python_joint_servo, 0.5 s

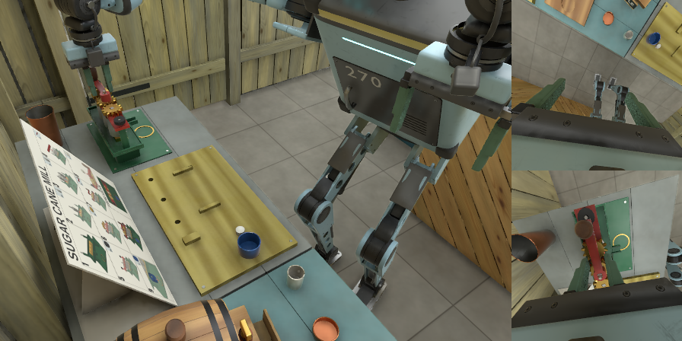R joints 147 72 -117 83 -82 86 -67, 512 -540 139, 1 1 -100, -97 25 0, 28. L joints 150 50 -82 121 120 -104 77, 386 206 316, 0 0 -100, 0 -100 0, 110. Torso joints 306. Base. Camera 876 307 641, -55 -49 -67, -68 73 2
right.servo_j([2.558, 1.260, -2.039, 1.452, -1.434, 1.494, -1.163])
right.gripper.move(0.028)
left.servo_j([2.613, 0.868, -1.436, 2.120, 2.088, -1.811, 1.338])
left.gripper.move(0.110)
torso.move(0.306)
base.move(0.000, 0.000, 0.000)

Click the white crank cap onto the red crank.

right.servo_j([2.604, 1.249, -1.996, 1.498, -1.426, 1.574, -1.101])
right.gripper.move(0.032)
